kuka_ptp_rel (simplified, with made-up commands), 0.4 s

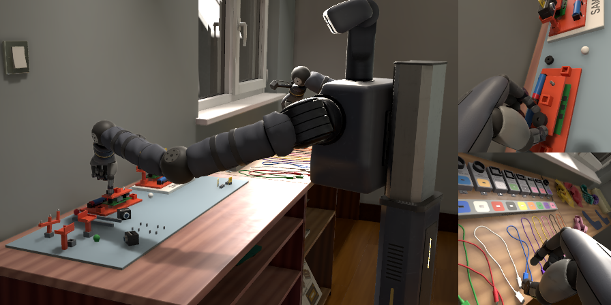R joints 64 66 -45 93 47 -92 49, 573 -498 211, -4 -8 -100, 81 -59 1, 13, tips 15 27 124, 15 66 126, 7 44 74, -10 40 66, -22 39 60. L joints 63 28 -37 49 65 -69 -33, 727 279 77, 0 0 -100, -81 59 0, 11, tips 15 -28 125, 17 -64 126, 6 -44 68, -10 -40 59, -22 -40 54. Torso joints 609. Base. Camera -587 1343 551, 61 -77 -21, -78 -62 2

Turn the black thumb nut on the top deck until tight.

R: PTP_REL {A1 0.02, A2 -0.10, A3 -0.04, A4 -0.17, A5 -0.05, A6 0.04, A7 -0.07}
R: GRIP(12.0)
L: PTP_REL {A1 -6.07, A2 -0.43, A3 2.72, A4 15.98, A5 -27.32, A6 -2.90, A7 44.80}
L: GRIP(18.6)
L: SET_thumb({thumb_x -0.1, thumb_y 3.3, thumb_z -0.1})
L: SET_index({index_x -1.0, index_y -6.2, index_z -1.1})
L: SET_middle({middle_x 0.0, middle_y 1.0, middle_z 5.1})
L: SET_ring({ring_x 0.1, ring_y 0.0, ring_z 4.2})
L: SET_little({little_x -0.7, little_y 0.0, little_z 3.9})
